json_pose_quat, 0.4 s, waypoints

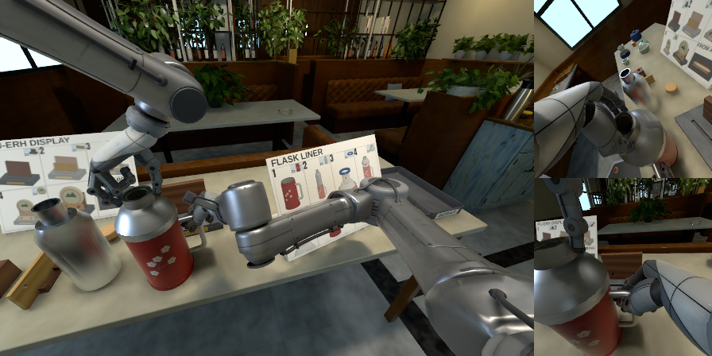R 535 76 142, 7 64 -77, 99 -10 1, 0, tips 19 53 132, 28 57 137, 6 45 130, -11 46 60. L 527 153 266, 0 0 -100, 16 -99 0, 52, tips 13 -16 134, 26 -83 135, 7 -85 135, -11 -47 60. Base. Camera 142 -23 520, 81 -21 -55, -25 -97 0
{"right": {"position": [0.535, 0.076, 0.142], "rotation": [0.228, -0.696, -0.631, -0.256], "gripper": 0.000, "thumb": [0.019, 0.053, 0.132], "index": [0.028, 0.057, 0.137], "middle": [0.006, 0.045, 0.130], "ring": [-0.011, 0.046, 0.060]}, "left": {"position": [0.527, 0.153, 0.266], "rotation": [0.000, 0.997, 0.080, 0.000], "gripper": 0.052, "thumb": [0.013, -0.016, 0.134], "index": [0.026, -0.083, 0.135], "middle": [0.007, -0.085, 0.135], "ring": [-0.011, -0.047, 0.060]}, "base": [0.000, 0.000, 0.000]}

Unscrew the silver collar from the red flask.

{"right": {"position": [0.534, 0.076, 0.143], "rotation": [0.228, -0.697, -0.631, -0.253], "thumb": [0.027, 0.078, 0.118], "index": [0.020, 0.034, 0.126], "middle": [0.005, 0.037, 0.125], "ring": [-0.011, 0.046, 0.061]}, "left": {"position": [0.527, 0.152, 0.267], "rotation": [0.000, 1.000, 0.017, -0.001], "gripper": 0.065, "thumb": [0.012, -0.009, 0.134], "index": [0.026, -0.092, 0.135], "middle": [0.007, -0.094, 0.135], "ring": [-0.011, -0.045, 0.065]}}
